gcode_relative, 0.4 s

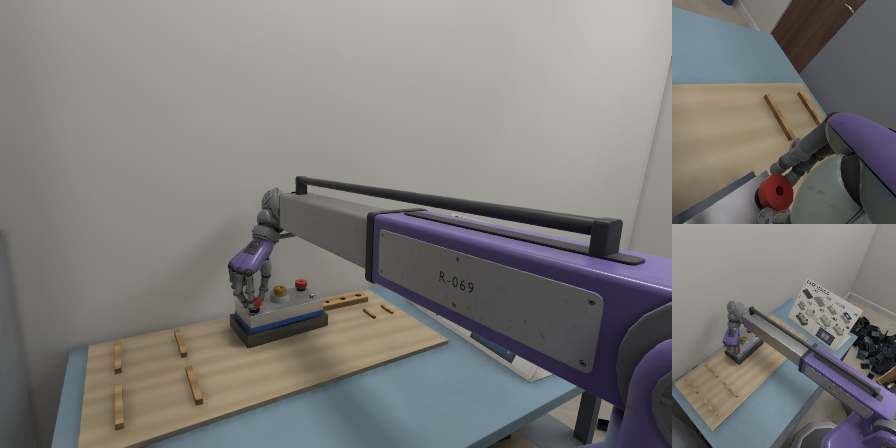R 734 263 110, 0 0 -100, -72 70 0, 28, tips 14 23 122, 24 67 123, 7 65 124, -8 31 78, -19 32 70. Base. Camera -62 308 473, 94 -27 -23, -27 -96 4

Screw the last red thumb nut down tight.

G91 G1 X-0.7 Y0.0 Z0.1 A0.0 B-0.3 C-33.1 S9.4
M100 (thumb) 1.1 10.8 -2.8
M100 (index) -1.0 -6.5 -1.2
M100 (middle) -0.4 -5.3 -1.4
M100 (ring) 0.0 -0.5 -2.0
M100 (little) 0.2 0.1 -1.4
